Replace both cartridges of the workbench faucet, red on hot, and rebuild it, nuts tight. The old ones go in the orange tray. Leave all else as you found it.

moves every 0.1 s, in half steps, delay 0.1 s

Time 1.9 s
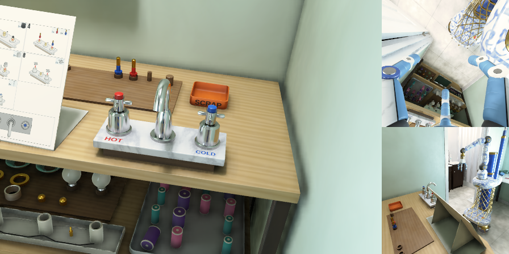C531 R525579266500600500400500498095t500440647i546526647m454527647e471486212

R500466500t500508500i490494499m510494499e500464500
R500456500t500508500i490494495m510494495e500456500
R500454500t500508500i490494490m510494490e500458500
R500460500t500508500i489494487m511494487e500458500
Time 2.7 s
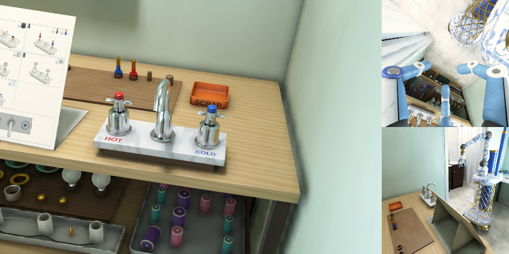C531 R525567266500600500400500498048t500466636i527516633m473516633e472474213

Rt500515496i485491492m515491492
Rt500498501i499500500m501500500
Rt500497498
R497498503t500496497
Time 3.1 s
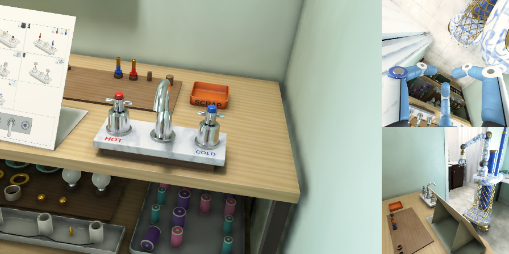C531 R525567266500600500400500498041t500469634i524514632m476514632e472474212

R492498514500506500500m496502501
R481500530500514500500
R465500546500522500500t500501500i501500500
R451498558500530500500
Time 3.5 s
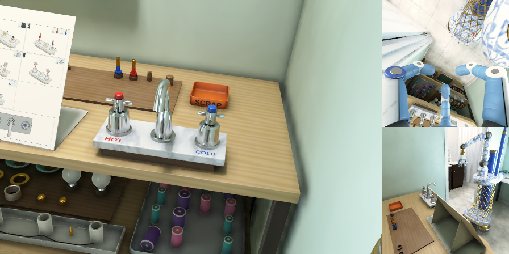C531 R520567273500600499401500511044t500470632i525515632m474515632e472474214

R438498567500536500500
R424498571502540501500e512500514
R412500572502544501500
R403500567502544501500
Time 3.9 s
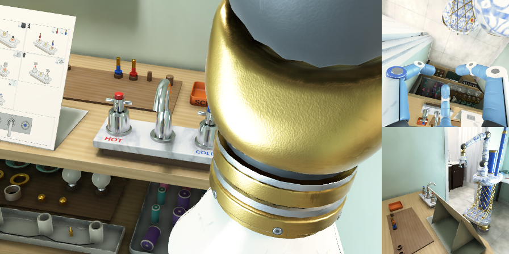C531 R502567289501600499408501540044t500470632i526515632m474515632e474474218

R401500558501542502500
R403500546501540502500
R412500534501536502500
R425500526501528502500
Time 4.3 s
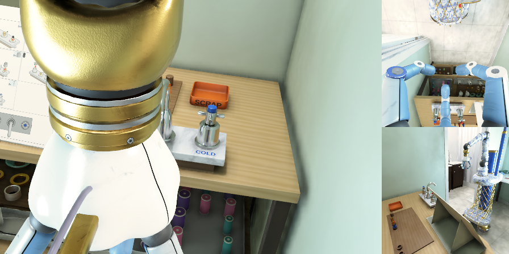C531 R485567297501600500422501562044t500470632i526515632m474515632e474474222

R445500517501520502500
R466500509499512502500
R487500502500506500500
hold
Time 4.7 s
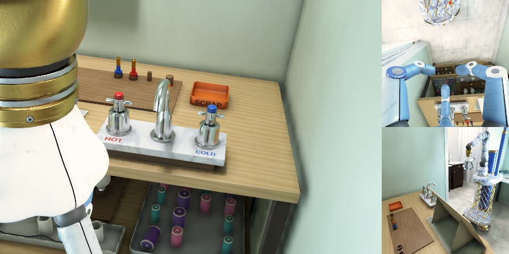C531 R476567300501600500429501570044t500470632i526515632m474515632e473475224

hold
hold
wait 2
B503501499
B508501499
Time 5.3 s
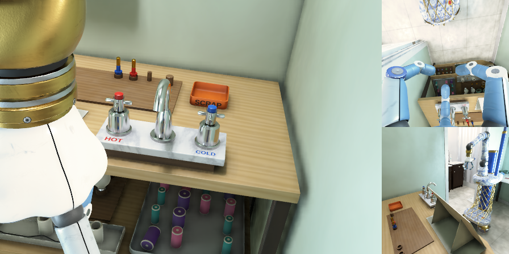C531 R476567300500600500429500570044t500470632i526515632m474515632e473475224

B512502498
B516503498
B520503497
B524504496
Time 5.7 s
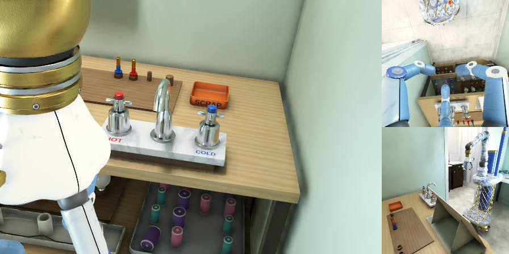C531 R476567305500600500429500570044t500470632i526515632m474515632e472475231

B527504496
B530505495
B534505495
B537506494
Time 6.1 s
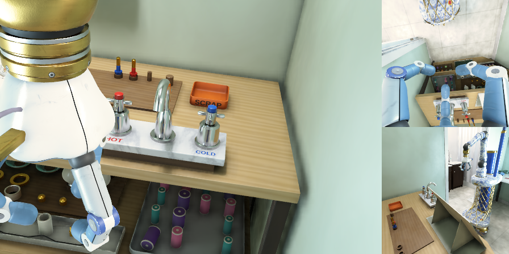C531 R475567319500600500430500571044t500470632i526515632m474515632e470475244

R499500502 B540507494
B542507494
B544507494
B546507493
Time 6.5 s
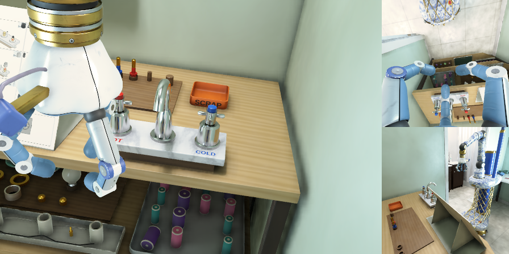C531 R474567337500600500431500573044t500470632i526515632m474515632e468475262

B547508492
B548508492
B549508492
B550507493
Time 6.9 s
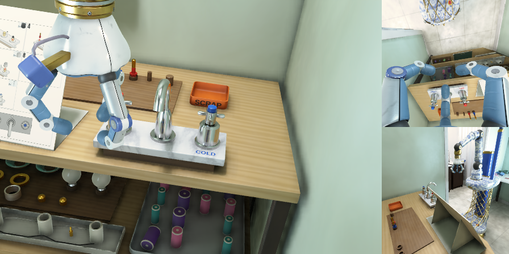C531 R474567358500600500433500574044t500470632i526515632m474515632e466475282

B550508493
B550508493
B549508492
B548507492
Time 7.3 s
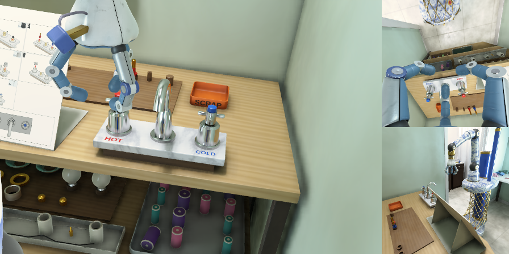C531 R474567377500600500434500576044t500470632i526515632m474515632e464475304

B546507493
B544507494
B542507494
B540507493
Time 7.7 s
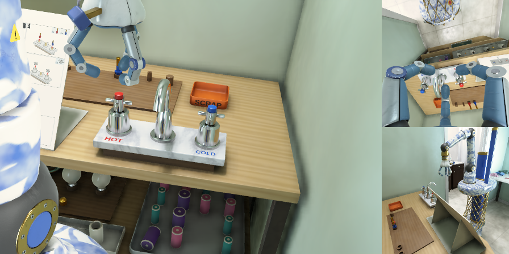C531 R474567399500600500436500577044t500470632i526515632m474515632e463475324

B538506494
B535506495
B531505495
B528505495
